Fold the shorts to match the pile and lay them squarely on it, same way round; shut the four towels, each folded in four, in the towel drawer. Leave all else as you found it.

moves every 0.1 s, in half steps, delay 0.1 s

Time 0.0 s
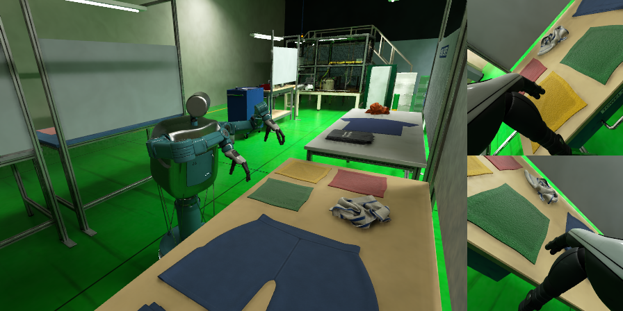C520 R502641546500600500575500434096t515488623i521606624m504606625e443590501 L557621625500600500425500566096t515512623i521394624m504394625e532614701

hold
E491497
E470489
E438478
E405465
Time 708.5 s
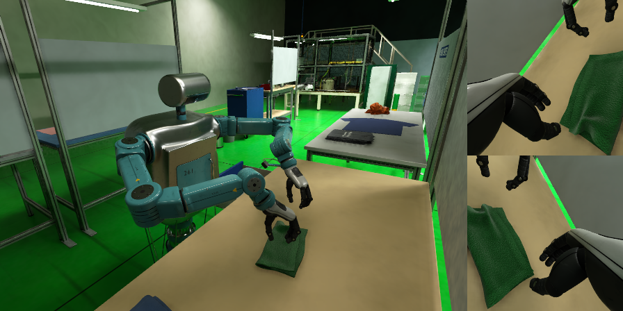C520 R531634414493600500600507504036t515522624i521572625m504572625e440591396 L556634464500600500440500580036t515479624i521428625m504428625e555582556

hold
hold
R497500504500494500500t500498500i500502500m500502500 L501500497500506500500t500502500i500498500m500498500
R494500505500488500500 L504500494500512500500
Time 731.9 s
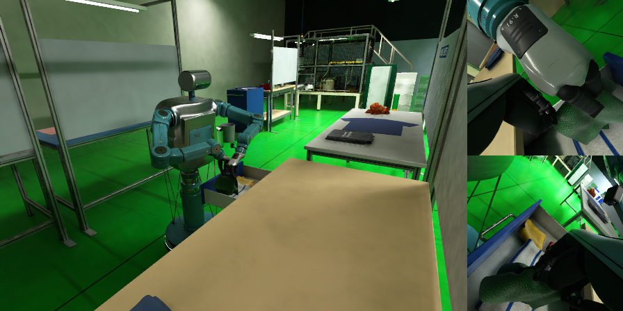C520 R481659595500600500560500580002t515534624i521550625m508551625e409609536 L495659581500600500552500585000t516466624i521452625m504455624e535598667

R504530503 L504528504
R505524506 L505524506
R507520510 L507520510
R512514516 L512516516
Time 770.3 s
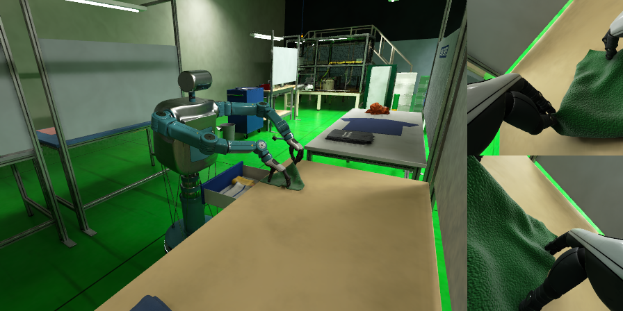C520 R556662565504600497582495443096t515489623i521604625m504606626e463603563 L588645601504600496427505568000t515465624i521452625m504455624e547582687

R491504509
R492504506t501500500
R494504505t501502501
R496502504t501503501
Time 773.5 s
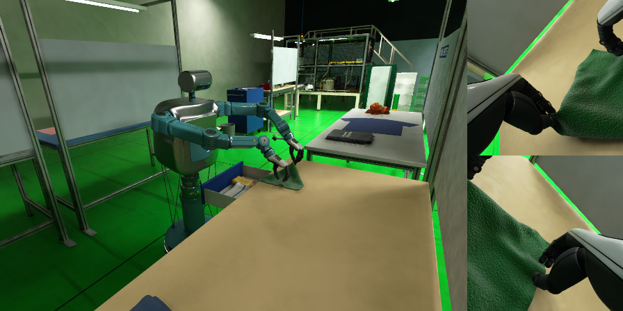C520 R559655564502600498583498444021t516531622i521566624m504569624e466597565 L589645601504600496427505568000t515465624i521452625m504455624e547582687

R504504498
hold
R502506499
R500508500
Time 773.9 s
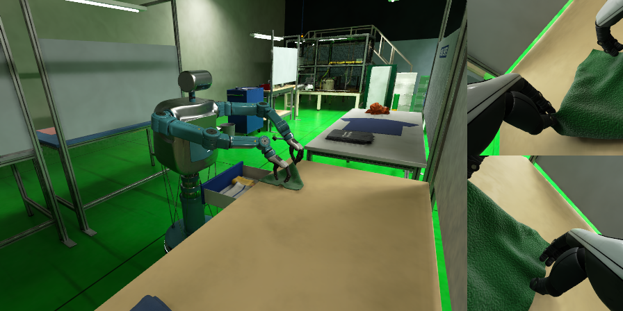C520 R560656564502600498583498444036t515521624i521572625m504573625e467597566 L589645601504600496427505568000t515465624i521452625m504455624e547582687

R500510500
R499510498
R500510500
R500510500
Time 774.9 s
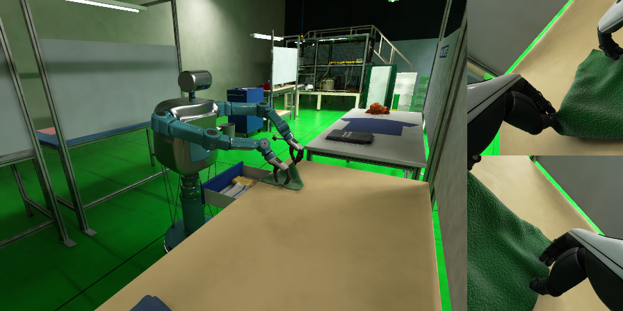C520 R560659563502600498583497444036t515521624i521572625m504573625e467598568 L588645601504600496427505568000t515465624i521452625m504455624e547582687

R500508500
R500510500
R500512500
R500512500
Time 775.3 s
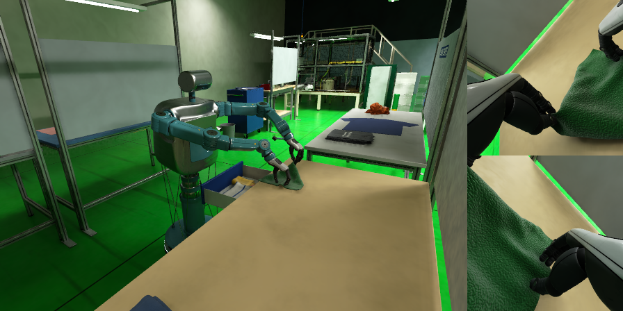C520 R560660563502600498583498444036t515521624i521572625m504573625e467599569 L588645601504600496427505568000t515465624i521452625m504455624e547582687

R500510500503500501500
R500508500
R500500500500500500500t501500500
Ri501501500
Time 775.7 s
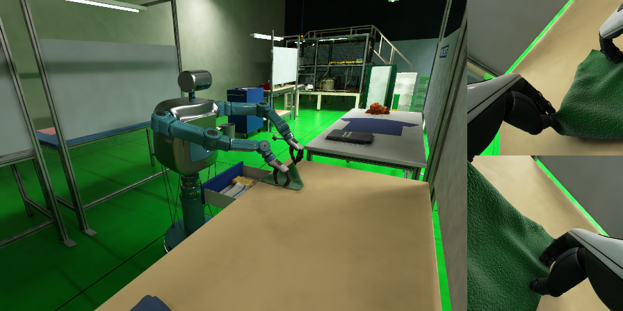C520 R560662563502600499583498444036t514521624i521572625m504572625e467599570 L588645601504600496427505568000t515465624i521452625m504455624e547582687

hold
Ri500501500
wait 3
R500504500
hold
R500504500t501500500
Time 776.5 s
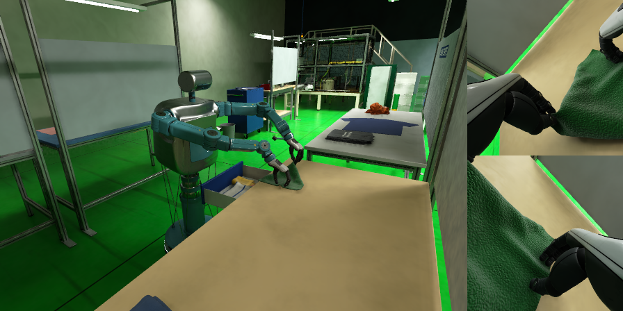C520 R560661564502600499583498444037t515521624i521573625m504573625e467599570 L588645601504600496427505568000t515465624i521452625m504455624e547582687

hold
R500506500
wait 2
Rt501503500i500497500m500497500
Rt500505500i500495500m500495500
hold
Rt500505500i500495500m500495500
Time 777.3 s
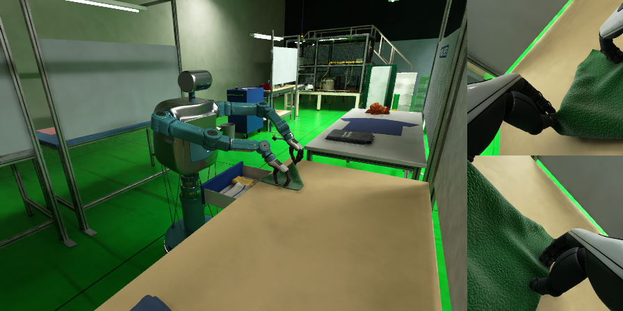C520 R560662564502600499583498444033t515522624i521570625m504570625e467599570 L588645601504600496427505568000t515465624i521452625m504455624e547582687

Rt500504500i500495500m500495500
Rt500504500i500495500m500495500
Rt500505500i500495500m500495500
Rt500505500i500495500m500495500
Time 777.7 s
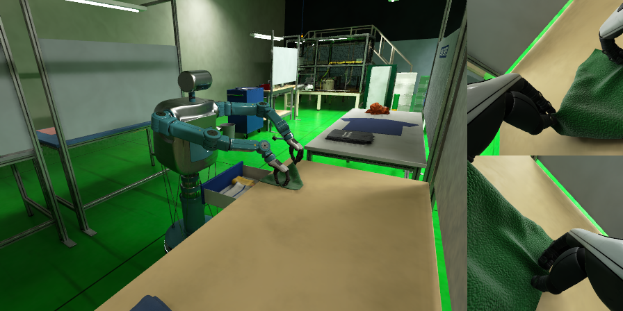C520 R560662564502600499583498444023t515527624i521564625m504564625e467599570 L588645601504600496427505568000t515465624i521452625m504455624e547582687

R499508498t500505500i500495500m500495500
Rt500505500i500494500m500495500
R499506498t501505500i500494500m500495500
Rt501506500i500494500m500495500
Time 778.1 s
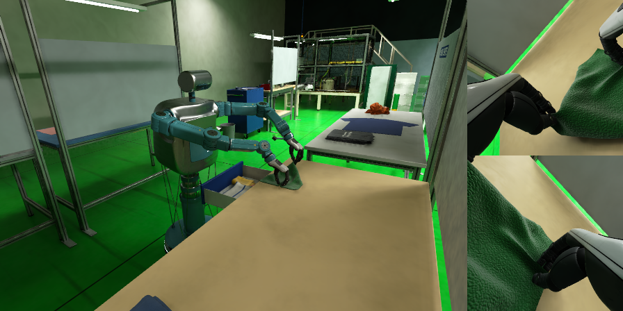C520 R560662564502600499583498444012t515531625i521558626m504558625e467599570 L588645601504600496427505568000t515465624i521452625m504455624e547582687

Rt500506500i500494500m500495500
Rt500507499i500493499m500495500
Rt500503499i500492498m500494500
Rm500494500
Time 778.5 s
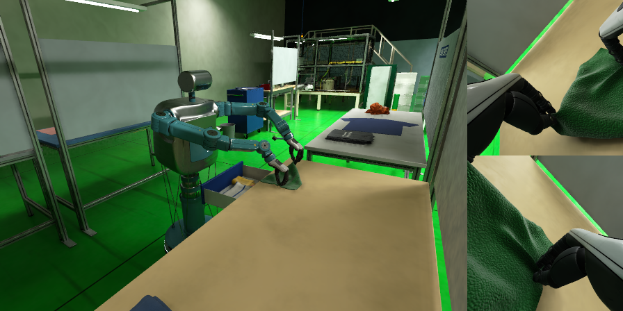C520 R560661564502600499583498444004t514534625i521553626m504553626e467599570 L588645601504600496427505568000t515465624i521452625m504455624e547582687

Rt501511497i499493497m500497498
R498506501t503527491i498485494m501494496
Rt505539482i497476488m501490493
Rt506541478i496473485m501488492
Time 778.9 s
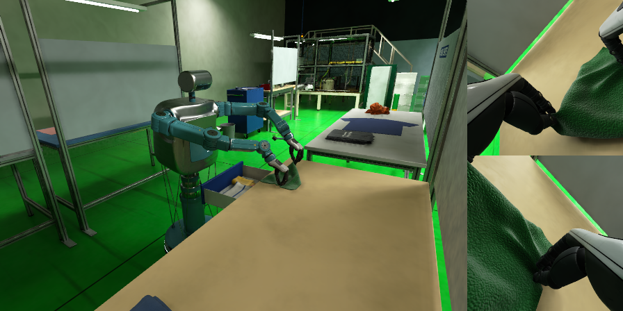C520 R560661564502600499583498444001t514534625i521551626m504551626e467599570 L588645601504600496427505568000t515465624i521452625m504455624e547582687

Rt506541478m500487492
R499508498
Rt506540479
R500506500
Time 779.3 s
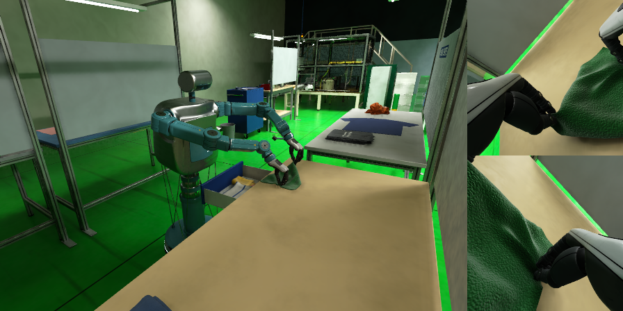C520 R560662563502600499583498444000t515536625i522550625m506551625e467599570 L588645601504600496427505568000t515465624i521452625m504455624e547582687

hold
hold
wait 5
R498508501
hold
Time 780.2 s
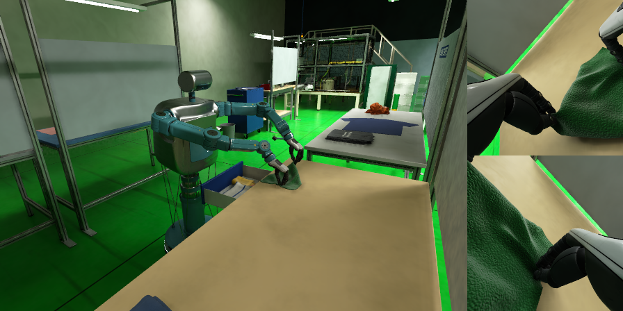C520 R560662563502600499583498444000t515537625i522550626m507551625e467599570 L588645601504600496427505568000t515465624i521452625m504455624e547582687

hold
hold
R500506500
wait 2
R498500501 L503498501
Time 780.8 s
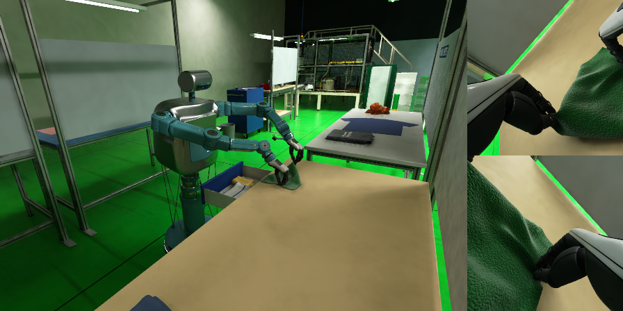C520 R560662563502600499583498444000t515537625i522550626m507551625e467599570 L588645601504600496427505568000t515465624i521452625m504455624e547582687

R498494501 L503496501
R499488498 L504492503
R499482498 L504492503
R499476498 L504490503499500498500
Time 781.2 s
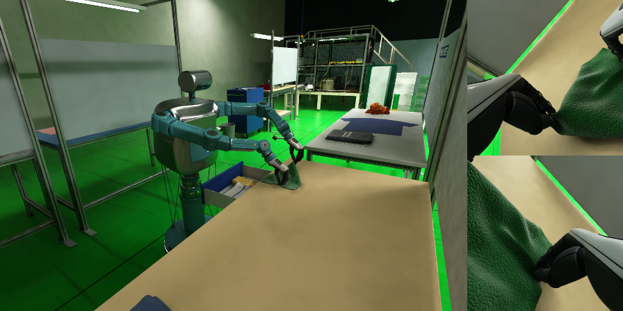C520 R560660563502600499583498444000t515537625i522550625m507552625e467599569 L589645601504600496427505568000t515465624i521452625m504455624e547582687

R500472500499500498500 L503490501
R499470498 L501488502
R496468497 L501486502
R496464496499500498500 L502484499497500499500
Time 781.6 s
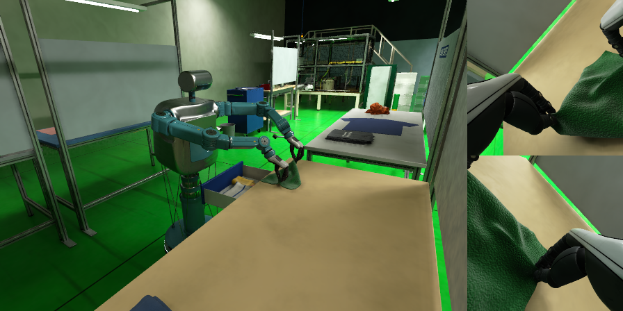C520 R560655563503600498583497444000t515537625i522550625m507552625e466597565 L589642601505600496427506568000t515465624i521452625m504455624e547581688

R496462493497500495500 L501482497496498497500
R494462492495500494500 L499482494496498496500
R493460490495500494500 L497480490
R491458487495500494500 L496480488496498497500
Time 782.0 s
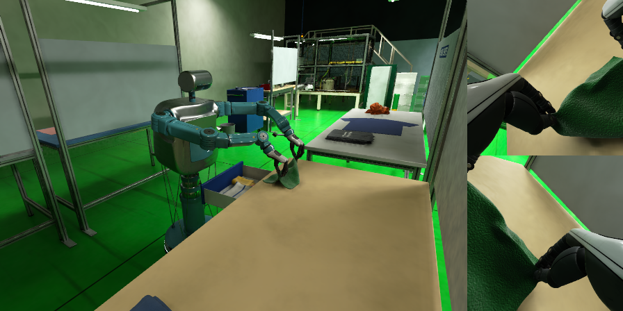C520 R559647562506600496583493444000t515537625i522550625m507552625e464595559 L590639601507600494427509568000t515465624i521452625m504455624e547580689

R489456483496500493500 L495478485496498496500
R489454478496500493500e484478463 L493474481495498494500
R488452472494500492500 L490468476494500492500
R488450466493500490500 L489464468494500492500
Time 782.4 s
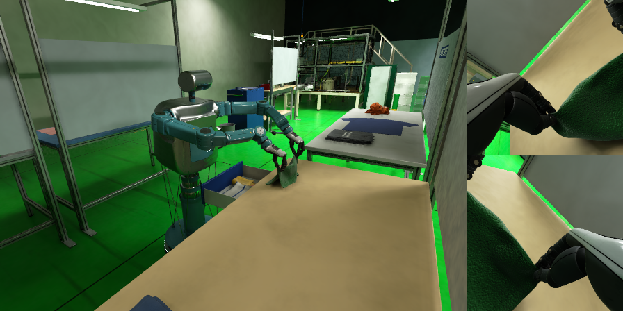C520 R557638558511599493582487444000t515537625i522550625m507552625e461592552 L589634598510599491426513566000t515465624i521452625m504455624e547579688

R487450460493500490500 L488464461491500491500
R485458452494500492500 L484468454491500491500e500488473
R482470446494500492500 L481476449492500493500
R480478436493500490500 L481480438492500493500
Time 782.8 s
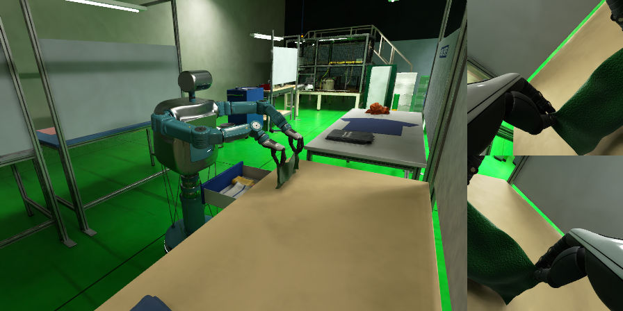C520 R555627550518598488581479445000t515537625i522550625m507552626e457588544 L586626590516598485428522566000t515465624i521452625m504455624e547577685

R477486427493500490500 L479486426491500491500
R474492417495500489500e455500455 L476490416493500490500
R474494410495500489500e454496456 L473494413493500490500
R474496415494500492500 L474496417491500491500
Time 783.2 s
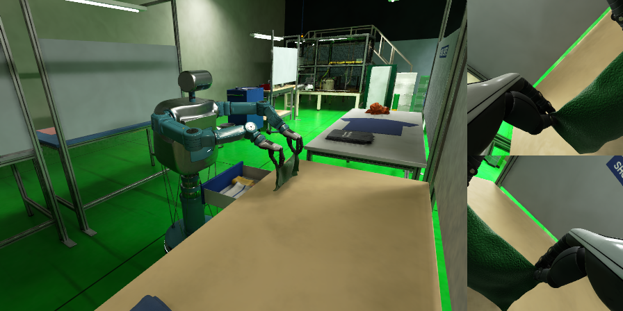C520 R550624534525595483579470446000t515537625i522549625m507552626e448588535 L582623574522596480429530564000t515465624i521452625m504455624e546577673

R475498423495500494500 L475498423492500493500
R480500432495500494500 L480500432495500494500e479504439
R481502440 L482502442496500496500
R483504448498500496500 L484504450
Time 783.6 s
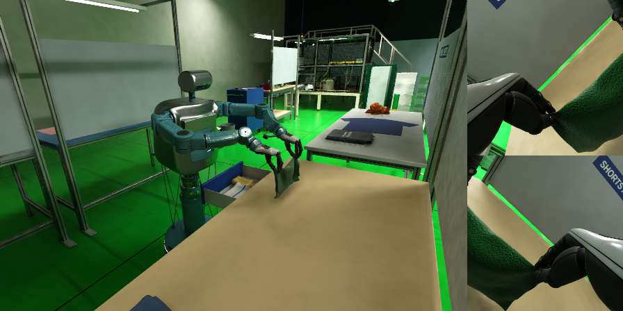C520 R545623518530593480577464448000t515537625i522549625m507552626e439589528 L577622558527593475431536563000t515465624i521452625m504455624e542579658

R485506456498500496500 L486506458496500497500
R489508463498500496500 L487506464
R489506470498502496500 L489504470498500496500
R492504475 L491506473498500496500
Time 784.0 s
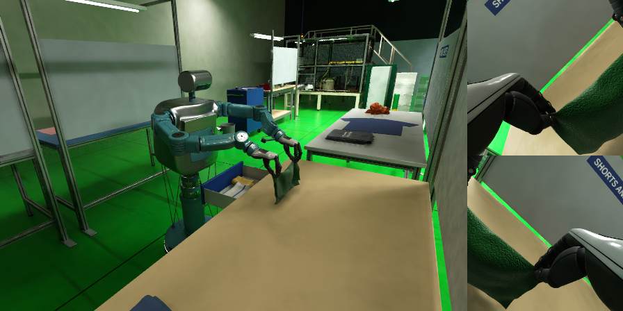C520 R542624508532592478576461448000t515537625i522549625m507552626e435590525 L574623548529592474432539562000t515465624i521452625m504455624e538581649

R493504481499500498500 L492506479
R496504488
R498502496
hold
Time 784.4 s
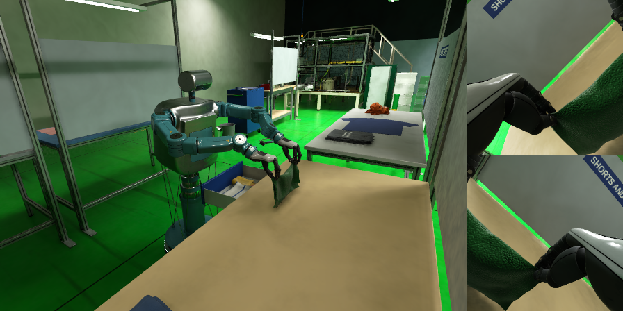C520 R541625503534592478576460448000t515537625i522549625m507552626e433591524 L573624544530592473432540562000t515465624i521452625m504455624e536582645

hold
hold
hold
hold
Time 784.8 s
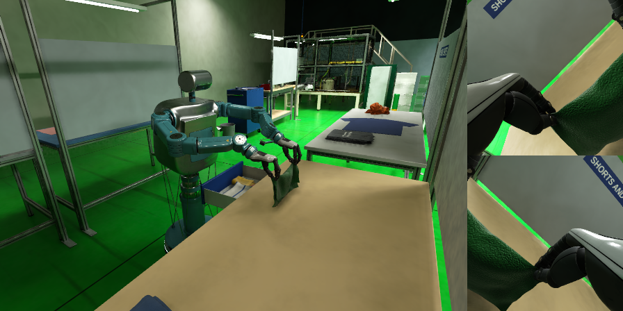C520 R541625503534592478576460448000t515537625i522549625m507552626e433591524 L573624544530591473432540562000t515465624i521452625m504455624e536582645

hold
hold
hold
hold
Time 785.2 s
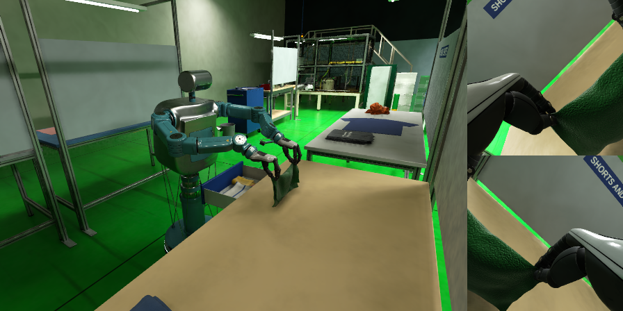C520 R541625503533592478576460448000t515537625i522549625m507552626e433591524 L573624544530591473432540562000t515465624i521452625m504455624e536582645

hold
hold
hold
hold
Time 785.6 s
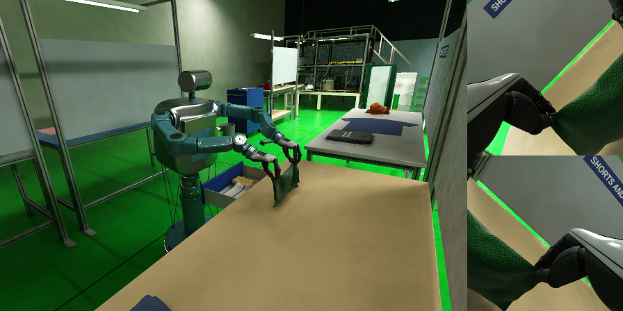C520 R541625504534592478576460448000t515537625i522549625m507552626e433591524 L573624544530591473432540562000t515465624i521452625m504455624e536582645

hold
hold
hold
hold
